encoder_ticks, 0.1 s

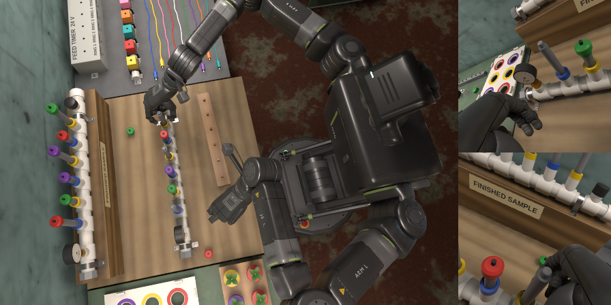R joints 108 54 -96 100 76 -54 58, 595 -204 96, 0 30 -95, 100 0 0, 22, tips 15 21 124, 15 73 125, 7 43 73, -10 40 64, -22 39 58. L joints 121 28 -101 121 74 -99 120, 456 100 111, 0 0 -100, -86 -50 0, 40, tips 15 -19 124, 24 -74 125, 6 -75 126, -10 -40 66, -21 -39 59. Torso joints 179. Base. Camera 464 193 991, -6 -27 -96, -98 19 0
3279,2665,954,3189,2909,1434,2710,22,15,21,124,15,73,125,7,43,73,-10,40,64,-22,39,58,3420,2371,904,3430,2888,918,3418,40,15,-19,124,24,-74,125,6,-75,126,-10,-40,66,-21,-39,59,179,0,0,2048

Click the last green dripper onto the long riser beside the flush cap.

3284,2667,959,3187,2918,1427,2703,22,15,21,124,15,72,125,7,43,74,-10,40,66,-22,39,59,3420,2371,903,3430,2888,919,3418,40,15,-19,125,24,-75,125,6,-75,126,-10,-40,67,-21,-39,59,179,0,0,2048
